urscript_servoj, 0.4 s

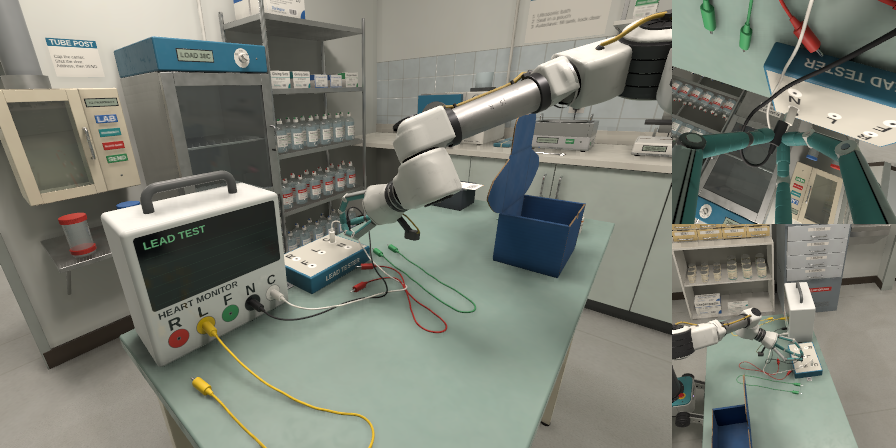R joints 134 47 -131 106 -137 56 -171, 779 -307 107, 83 -22 -51, 30 95 8, 5, tips 0 -19 198, 4 0 201, -3 1 200. Torso joints 218. Base. Camera 291 231 387, 65 -67 -36, -73 -68 -4
servoj([2.3411, 0.8271, -2.2922, 1.8416, -2.3856, 0.9835, -2.9819])
rq_move(248)
set_thumb([0.000, -0.019, 0.198])
set_index([0.004, 0.000, 0.201])
set_middle([-0.003, 0.001, 0.200])
set_torso([0.218])
set_base([0.000, 0.000, 0.0000])

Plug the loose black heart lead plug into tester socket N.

servoj([2.3074, 0.8170, -2.3006, 1.8476, -2.4397, 0.9893, -2.9610])
rq_move(208)
set_thumb([0.000, 0.002, 0.191])
set_index([-0.029, -0.016, 0.182])
set_middle([0.028, -0.016, 0.183])
set_base([0.000, 0.000, -0.0001])
